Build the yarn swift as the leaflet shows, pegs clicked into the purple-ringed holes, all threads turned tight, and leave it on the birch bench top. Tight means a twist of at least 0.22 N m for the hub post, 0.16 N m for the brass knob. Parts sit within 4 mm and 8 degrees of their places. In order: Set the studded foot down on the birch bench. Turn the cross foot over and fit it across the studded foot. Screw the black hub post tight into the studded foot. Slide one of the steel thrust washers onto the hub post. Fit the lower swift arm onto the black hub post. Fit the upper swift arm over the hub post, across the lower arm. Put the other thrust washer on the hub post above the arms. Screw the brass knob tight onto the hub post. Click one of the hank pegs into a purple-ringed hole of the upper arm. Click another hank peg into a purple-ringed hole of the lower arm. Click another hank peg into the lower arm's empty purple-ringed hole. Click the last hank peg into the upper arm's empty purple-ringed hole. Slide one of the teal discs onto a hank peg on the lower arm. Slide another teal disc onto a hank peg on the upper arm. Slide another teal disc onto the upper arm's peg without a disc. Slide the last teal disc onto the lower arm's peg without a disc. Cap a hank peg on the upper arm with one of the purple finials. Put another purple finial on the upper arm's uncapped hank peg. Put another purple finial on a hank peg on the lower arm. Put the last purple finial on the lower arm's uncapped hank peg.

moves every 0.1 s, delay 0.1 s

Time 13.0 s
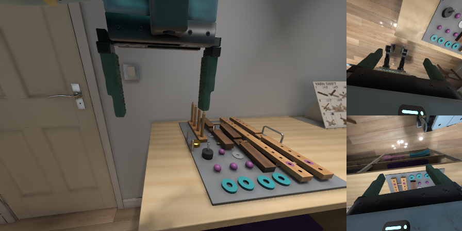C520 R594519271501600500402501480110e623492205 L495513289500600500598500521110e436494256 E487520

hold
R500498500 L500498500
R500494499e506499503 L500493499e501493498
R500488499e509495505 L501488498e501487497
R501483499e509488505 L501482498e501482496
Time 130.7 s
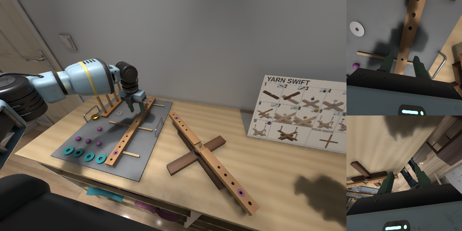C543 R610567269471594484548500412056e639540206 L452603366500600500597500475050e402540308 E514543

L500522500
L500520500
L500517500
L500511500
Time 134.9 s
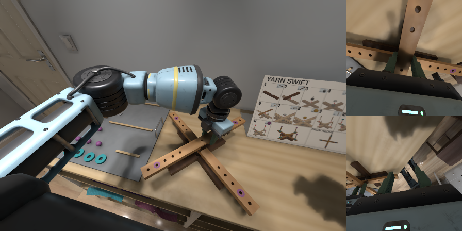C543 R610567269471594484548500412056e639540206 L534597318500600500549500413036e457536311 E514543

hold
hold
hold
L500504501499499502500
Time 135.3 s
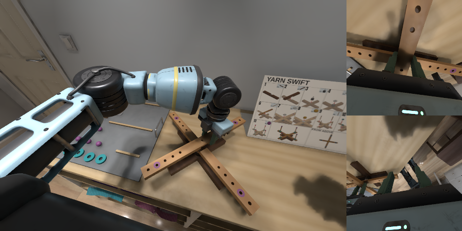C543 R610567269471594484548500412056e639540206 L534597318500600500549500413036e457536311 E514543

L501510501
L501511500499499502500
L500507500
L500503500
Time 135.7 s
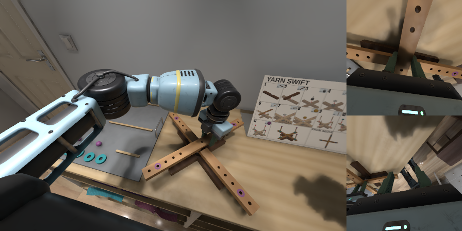C543 R610567269471594484548500412056e639540206 L534601318497600498550500413036e459538310 E514543

L500501500
hold
hold
hold
L500503500
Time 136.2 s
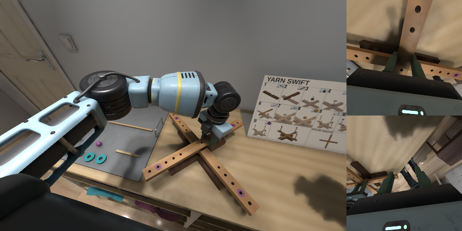C543 R610567269471594484548500412056e639540206 L534601318497600499550500413036e459539310 E514543

L499506500
L499507500
L500505500
L500503500
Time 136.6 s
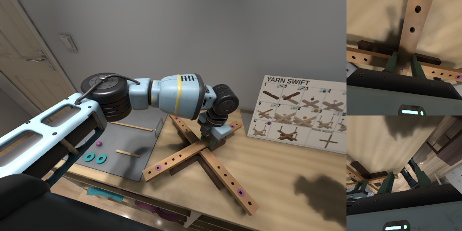C543 R610567269471594484548500412056e639540206 L534604318497600498550500413036e459540310 E514543

hold
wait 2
L500501500
L500503500
L500503500500500500500
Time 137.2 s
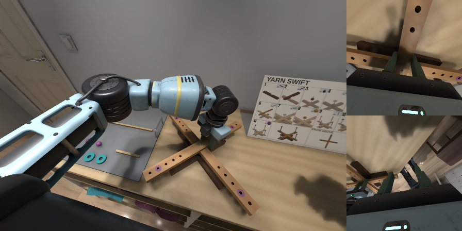C543 R610567269471594484548500412056e639540206 L534605318497600498550500413036e459541310 E514543

hold
hold
hold
L500503500
L500505500
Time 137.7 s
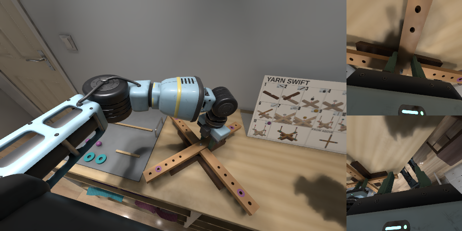C543 R610567269471594484548500412056e639540206 L534606318498600499550500413036e459541310 E514543

L499504500
hold
L500499500
hold
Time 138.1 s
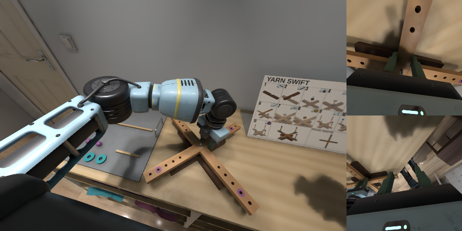C543 R610567269471594484548500412056e639540206 L534607318498600499550500413036e459542310 E514543

L500500500500500500514
hold
hold
hold
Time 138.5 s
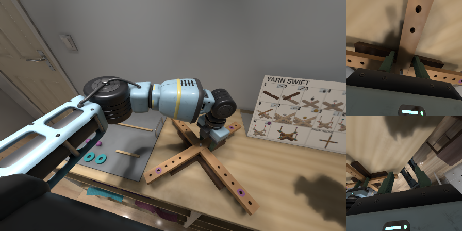C543 R610567269471594484548500412056e639540206 L534607318498600499550500413050e459542311 E514543

hold
hold
hold
L500486500e499489500
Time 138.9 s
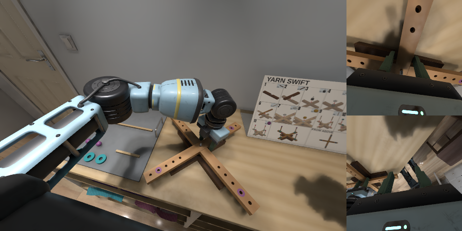C543 R610567269471594484548500412056e639540206 L534607318498600499550500413050e459542311 E514543

L497473503500498500503e496483501
L485473516500489500500e484484503
L471483528500480499500e473490506
L462488537500474499500e468493507
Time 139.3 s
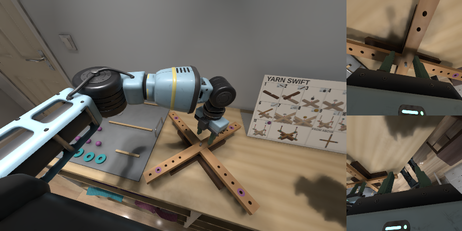C543 R610567269471594484548501412056e639540206 L527597325498600499563500422050e453536312 E514543

L459493538500472500500e466495505
L458495536500473500500
L456496534500473500500
L453500531500472500500
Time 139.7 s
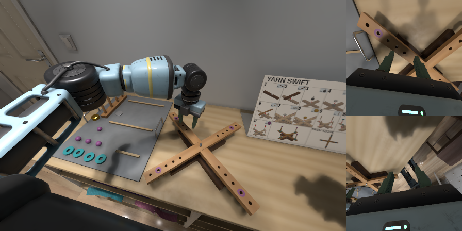C543 R610567269471594484548500412056e639540206 L509595340499600498589500454053e438535314 E514543

L452501529501470500500
L450504526501470500500e462499497
L449506523500471500500e464500496
L449506522500472500500e465501494
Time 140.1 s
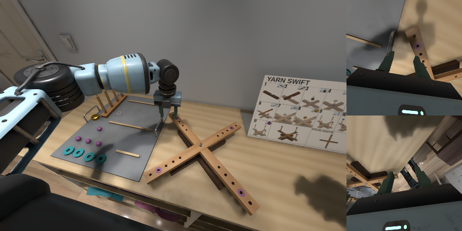C543 R610567269471594484548500412056e639540206 L491596351500600499600500491053e426535314 E514543

L449507522500472500500e467503493
L449506522500472500500e471502493
L448507521500472500500
L448506521501472500500
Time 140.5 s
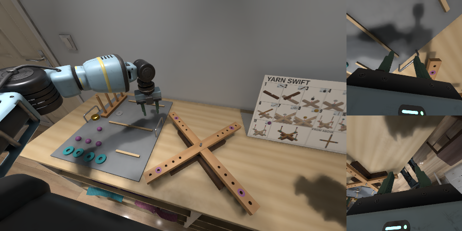C543 R610567269471594484548500412056e639540206 L466599362501600499592499538053e409536310 E514543

L448507521500472500500
L449506522500473500500
L448507522500472501500e486501493
L449507521500472501500
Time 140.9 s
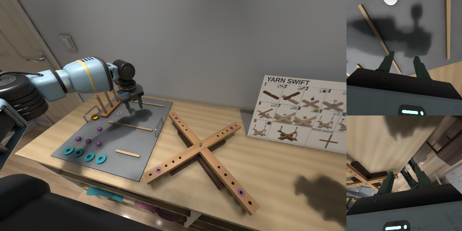C543 R610567269471594484548500412056e639540206 L446602370501600499572500569053e402539308 E514543

L449506521501472500500
L452507520500474500500
L457505518500477500500
L469504513500483501500
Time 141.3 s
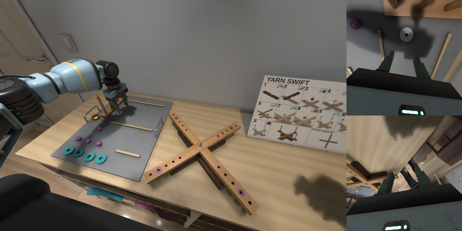C543 R610567269471594484548500412056e639540206 L423605380501600500535500594053e399542307 E514543

L481502508501490501500
L492501503
L498501501500499500500
hold
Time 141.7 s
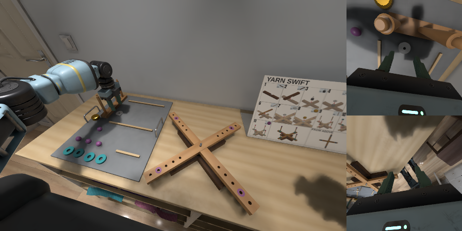C543 R610567269471594484548500412056e639540206 L417606382500600500527500596053e400542307 E514543

L501500500
hold
hold
hold
L500510500
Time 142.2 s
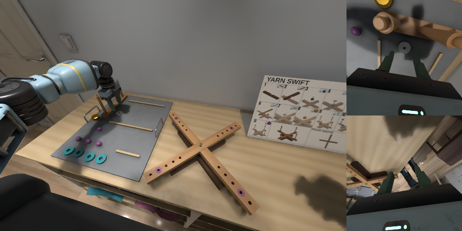C543 R610567269471594484548500412056e639540206 L417606382500600500527500596053e400542307 E514543

L500521500
L500525500499500501500
L500521500e505507501
L501519500e504505501
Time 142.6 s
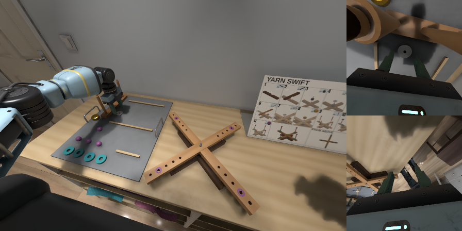C543 R610567269471594484548500412056e639540206 L418615382500600499527501596053e402546308 E514543

L500516500
L500510500
L500504500
hold
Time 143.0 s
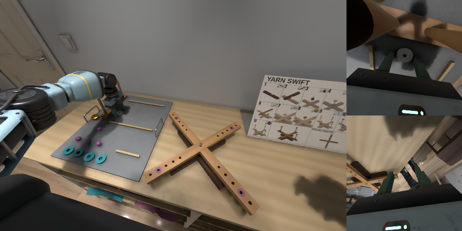C543 R610567269471594484548500412056e639540206 L417619382500600499527501596053e403548308 E514543

L500501500500500500460
L500501500500500500460
L500501500500500500460
L500501501500500500490
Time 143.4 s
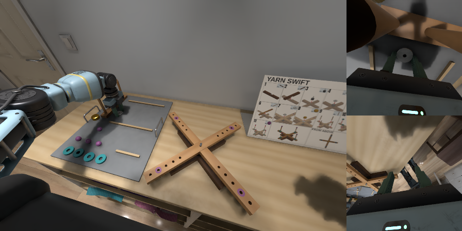C543 R610567269471594484548500412056e639540206 L417619382500600499527501596041e402548308 E514543

L500501501500500500490
L500501500500500500490
hold
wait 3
L505489497500502500500
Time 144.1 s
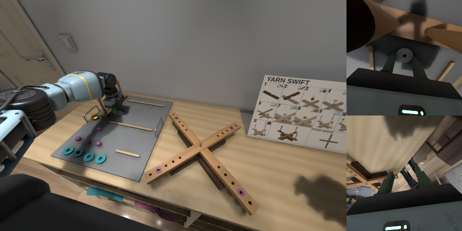C543 R610567269471594484548500412056e639540206 L417619382500600499527501596041e402548308 E514543

L513478492500504500500
L527476484501509500500
L540482475500514500500
L546486471500516500500e492487496
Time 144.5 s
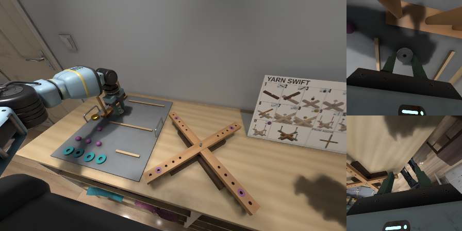C543 R610567269471594484548500412056e639540206 L426611376500600500536500593041e397543306 E514543

L547486471500516500500e498487499
L547486470499516500500e503489501
L548486470499516500500
L547487470499516500500
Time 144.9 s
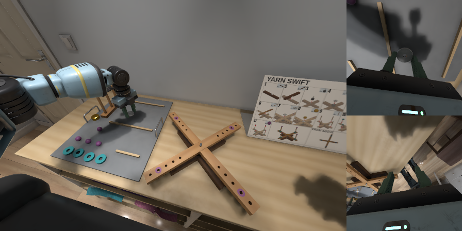C543 R610567269471594484548500412056e639540206 L443606365499600500555500584041e397539305 E514543

L547487471500516500500
L547486472500516500500e517491507
L548487471500517500500e521491508
L547487470499517500500e523492508
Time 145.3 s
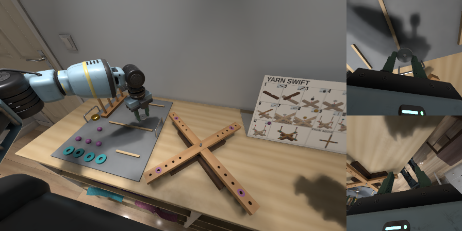C543 R610567269471594484548500412056e639540206 L464600352499600500573500568041e402536308 E514543

L547486470499516499500e526491508
L547488471500516500500e530492508
L548489471500516500500e531493507
L548493470500516500500e536496507
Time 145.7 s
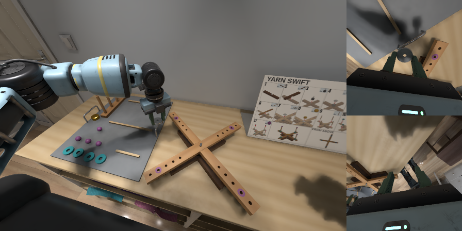C543 R610567269471594484548500412056e639540206 L487594338499600501589501545041e417531312 E514543

L548496470500516500500e536496505
L549498470500517499500e539498504
L548502470500517499500e540500502
L547504471500516500500
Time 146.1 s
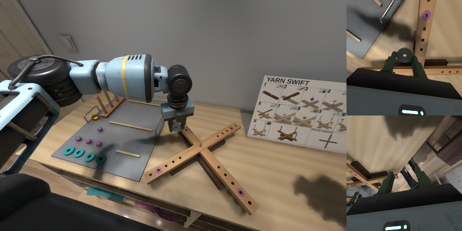C543 R610567269471594484548500412056e639540206 L505593327500600500597500525041e430530313 E514543

L545505473500515500500
L535508477499512500500
L525504485500508499500
L512502493500504499500
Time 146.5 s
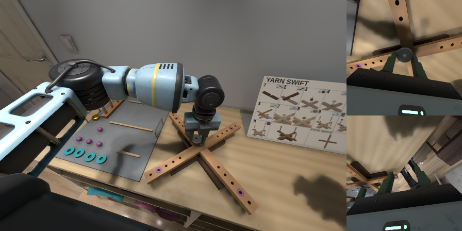C543 R610568269471594484548500412056e639540206 L524596314499600500600501502041e449534313 E514543

hold
L500500500500500500500
hold
hold
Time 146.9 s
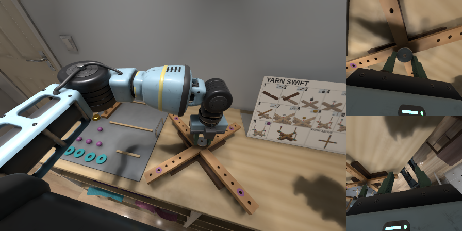C543 R611568269471594484548500412056e639540206 L527596313500600500600500499041e450534312 E514543

hold
L499505500
L499510500501500501500
L500510500
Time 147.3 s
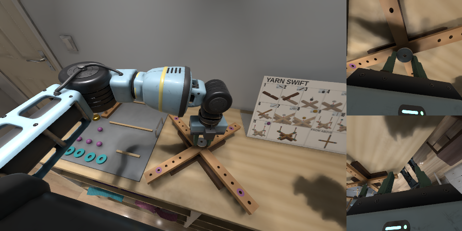C543 R611568269471594484548500412056e639540206 L526598313499600501600501499041e450535313 E514543

L501507500
L500504500
hold
hold
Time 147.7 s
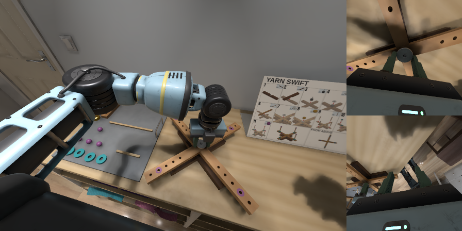C543 R611568269471594484548500412056e639540206 L526600313499600501600501499041e451536313 E514543

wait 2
L500504500e500498500
L500507500499500500500
L500507500
L500505500
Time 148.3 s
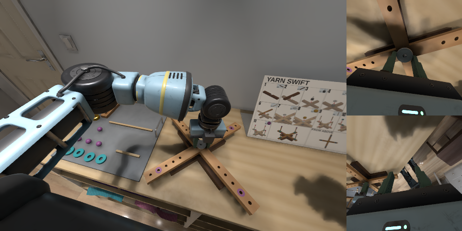C543 R610567269471594484548500412056e639540206 L526602313499600500600501499041e451536312 E514543

L500504500
hold
hold
L500503500496500499500
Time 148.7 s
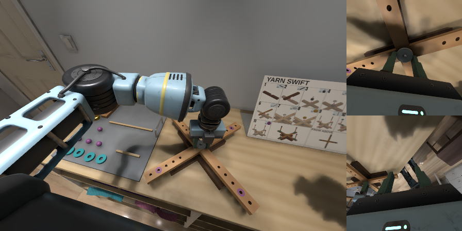C543 R610567269471594484548500412056e639540206 L527602313499600500600501499041e451536313 E514543

L500502500494500497500
L500502501498500495500
L500502500504500495500
L500501500507500499500
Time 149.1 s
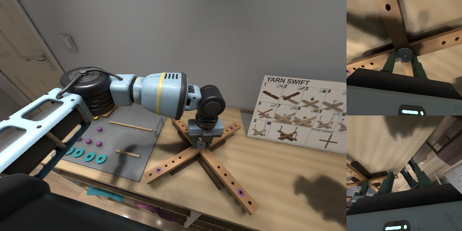C543 R610567269471594484548500412056e639540206 L527602313505600498600495499041e447537313 E514543

L500499500508500502500
L500500500506500506500
L500501500502499508500
L500500500498499508500
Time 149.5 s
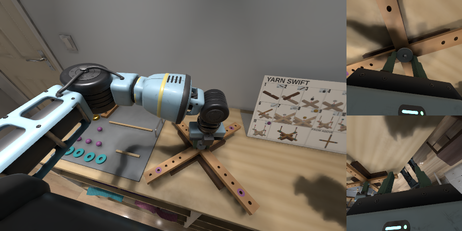C543 R610567269471594484548500412056e639540206 L526603313498600506600502500041e452535312 E514543

L500499500495500506500
L499499500492500502500
L500499500492500497500
L500500500494500494500
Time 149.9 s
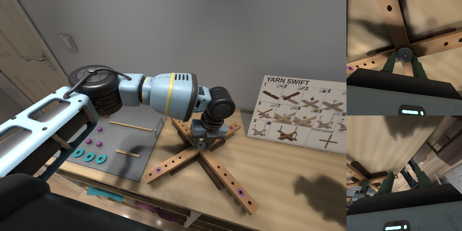C543 R610567269471594484548500412056e639540206 L526602313495600497600505499041e453537312 E514543

L500500500498500493500
L500501500503500496500e493495501
L500502500506500500500
L500501500505500502500
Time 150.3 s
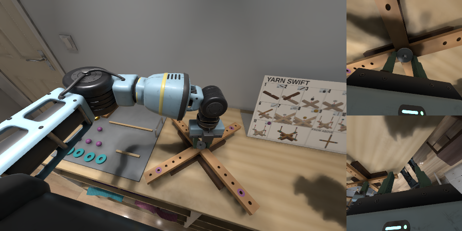C543 R610567269471594484548500412056e639540206 L527603313501600497600499499041e450537313 E514543

hold
hold
L500501500
L500502500
L500502500
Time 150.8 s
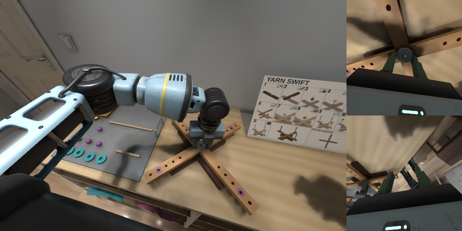C543 R610567269471594484548500412056e639540206 L527603313499600500600501499041e451536312 E514543

hold
hold
L500501500500500500512
hold
hold
